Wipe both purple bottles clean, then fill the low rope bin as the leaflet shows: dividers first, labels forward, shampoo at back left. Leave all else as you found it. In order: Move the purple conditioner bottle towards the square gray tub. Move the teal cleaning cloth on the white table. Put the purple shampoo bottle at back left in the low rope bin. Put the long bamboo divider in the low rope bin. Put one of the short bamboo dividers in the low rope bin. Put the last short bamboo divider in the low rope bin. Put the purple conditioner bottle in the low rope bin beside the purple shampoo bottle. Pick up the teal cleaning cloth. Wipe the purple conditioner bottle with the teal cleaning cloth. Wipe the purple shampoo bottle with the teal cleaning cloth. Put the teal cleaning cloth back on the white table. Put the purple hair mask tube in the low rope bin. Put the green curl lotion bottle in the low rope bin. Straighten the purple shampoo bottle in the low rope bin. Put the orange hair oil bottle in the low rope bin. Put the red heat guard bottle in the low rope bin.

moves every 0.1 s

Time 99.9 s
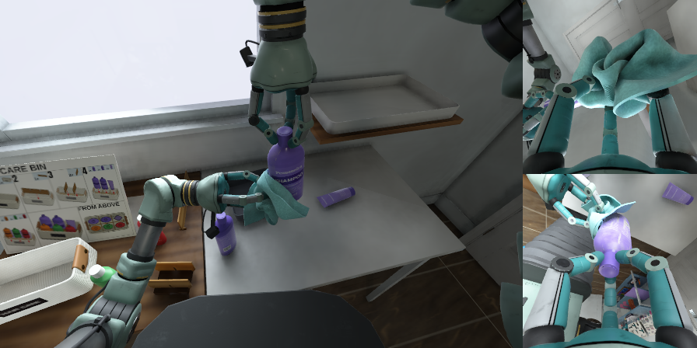C546 R505556327509599492598492517020t500483646i516508645m484510647e567506312 L497598327600492496508600499010t500514643i514493645m491496647e419633268 E497546

R500497498500486500500 L502540498
L501519498
R500498498
hold
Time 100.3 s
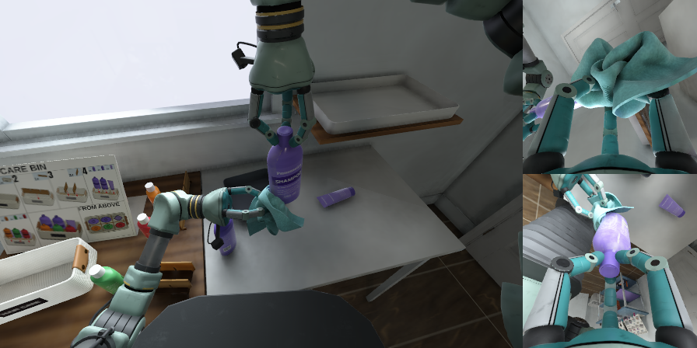C546 R505556327511599493595492529020t500483646i516508645m484510647e566505312 L497609327600492496508600499010t500514643i514493645m491496647e421635264 E497546

hold
hold
hold
hold
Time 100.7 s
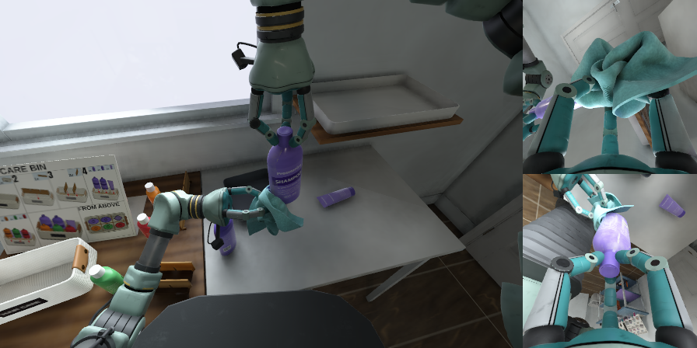C546 R505556327511599493596492528020t500483646i516508645m484510647e566506312 L497609327600492496507600499010t500514643i514493645m491496647e421635264 E497546

hold
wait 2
R501498499495492505500 L501477499
R501498500492485509500 L501456499
R502498500492480508500 L500440499
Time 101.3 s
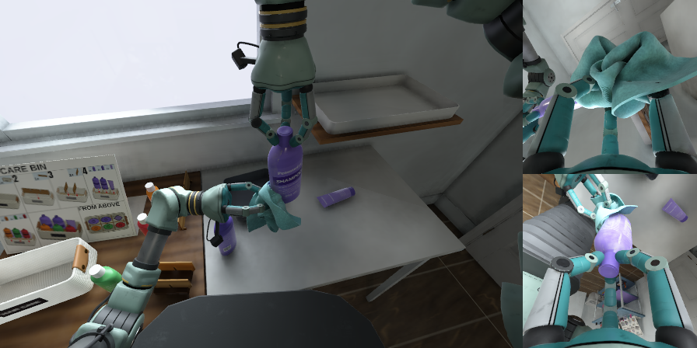C546 R505556327507599489593497536020t500482646i516507645m484510647e568507312 L498602327600493497507600499010t500514643i514493645m491496647e420634267 E497546

R501499499495479505500 L499437499e491481531
R500499498498479502500t500526485i469486479m531481476 L498436498e492479533
R499498497500479501500 L497436498e492476535
R499498497500479500500m529479478 L499436498e492472537
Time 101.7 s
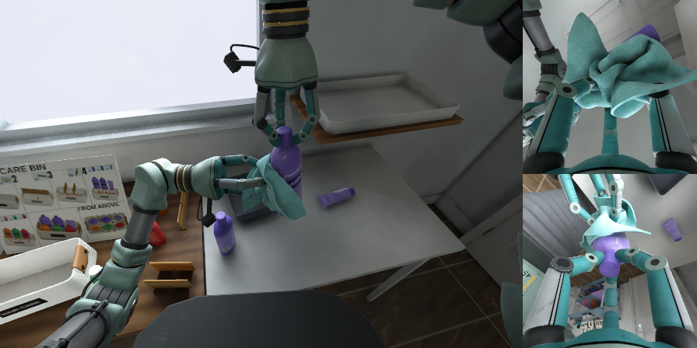C546 R506556327506599486581503559020t500482646i518507645m486511646e568507312 L496580327600493496507600499010t500514643i514493645m491496647e416627277 E497546

R499498498500480500500 L501443498e495473534
R499498498500484501500i467487477 L503479498e502491513
R499498499501488501500t500525485i468485478m530479476 L504521498e507511488
R499498498501492501500 L506551498e513525471
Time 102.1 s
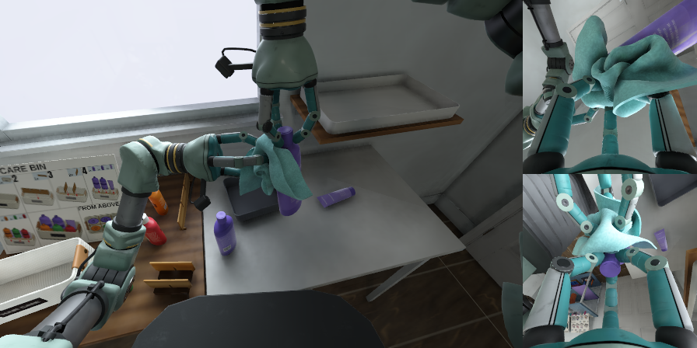C546 R506556327509599488566503575020t500483646i518507645m486511646e567505311 L496570327600493497507600499010t500514643i514493645m491496647e414622283 E497546

R499497498501493501500 L508561498e516528467
R499498498500493501500 L509563497e518525468
R500498498500492500500 L509564498e517522470
R500498499500493500500 L508563498e516518473
